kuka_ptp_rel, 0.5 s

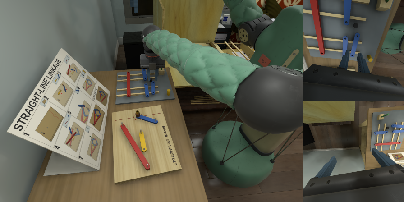R joints -18 126 26 100 124 -88 23, 685 -511 321, 0 0 -100, 0 100 0, 110. L joints 107 13 -101 100 -75 81 -20, 678 -161 91, 0 1 -100, -97 26 0, 25. Torso joints 476. Camera 845 466 576, -17 -69 -71, -97 26 -1

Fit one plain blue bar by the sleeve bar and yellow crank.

R: PTP_REL {A1 0.03, A2 -0.05, A3 -0.02, A4 0.01, A5 -0.02, A6 -0.01, A7 -0.02}
L: PTP_REL {A1 -0.40, A2 -0.52, A3 -0.21, A4 -0.01, A5 -0.41, A6 -0.22, A7 -0.01}
